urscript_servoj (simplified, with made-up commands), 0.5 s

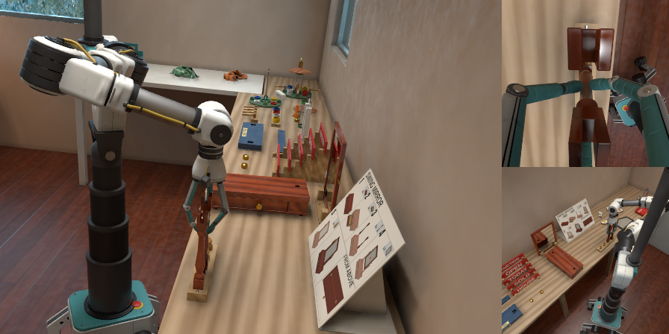R joints 67 131 -87 120 -84 70 46, 146 -555 161, 0 0 -100, -54 84 0, 10, tips 0 -10 198, 10 6 199, -10 6 199. Torso joints 455. Base. Camera -259 -1526 784, 43 81 -39, 90 -43 9
servoj([1.1778, 2.2819, -1.5232, 2.0900, -1.4743, 1.2245, 0.8039])
rq_move(241)
set_thumb([0.000, -0.010, 0.198])
set_index([0.010, 0.006, 0.199])
set_middle([-0.010, 0.006, 0.199])
set_torso([0.455])
set_base([0.000, 0.000, 0.0000])

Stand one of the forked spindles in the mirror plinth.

servoj([1.1593, 2.2191, -1.2337, 2.1733, -1.3720, 1.4320, 0.7129])
rq_move(227)
set_thumb([0.000, 0.010, 0.190])
set_index([-0.017, -0.010, 0.186])
set_middle([0.016, -0.010, 0.186])
